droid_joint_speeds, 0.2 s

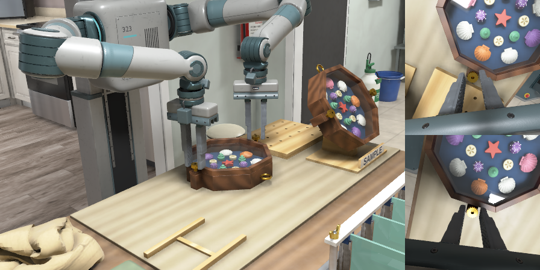R joints 95 41 -104 113 -91 78 151, 555 -192 83, 0 0 -100, 98 19 0, 30. L joints 100 24 -110 108 -86 72 -151, 552 73 84, 0 0 -100, -79 -61 0, 29. Torso joints 653. Base. Camera 1359 -962 566, -66 66 -34, 72 69 -5

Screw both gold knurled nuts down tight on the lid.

[-0.03, -0.02, 0.03, -0.04, 0.03, 0.04, -1.99, 0.77, 0.04, -0.01, -0.05, -0.01, 0.03, -0.05, 1.95, 0.77, 0.001, 0.000, 0.000, 0.00]
